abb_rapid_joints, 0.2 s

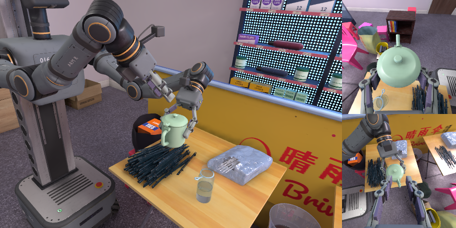R joints 87 -9 41 39 -106 -49, 673 12 467, 15 63 -76, 97 -23 0, 36. L joints 62 5 57 56 -104 -64, 670 79 323, 10 -78 -62, -99 -13 0, 76. Torso joints 446. Camera 1024 -418 678, -53 72 -44, 79 62 5
T_ROB_R: MoveAbsJ [87.4,-8.6,41.4,38.6,-106.5,-49.3], vmax, fine, tool0;
T_ROB_R: g_MoveTo 36.3;
T_ROB_L: MoveAbsJ [62.1,4.6,57.0,56.3,-104.1,-63.8], vmax, fine, tool0;
T_ROB_L: g_MoveTo 75.6;
Set_torso [446.4];

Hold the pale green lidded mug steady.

T_ROB_R: MoveAbsJ [87.4,-8.6,41.4,38.7,-106.5,-49.3], vmax, fine, tool0;
T_ROB_L: MoveAbsJ [72.2,1.5,41.5,54.5,-103.7,-71.1], vmax, fine, tool0;
T_ROB_L: g_MoveTo 63.6;
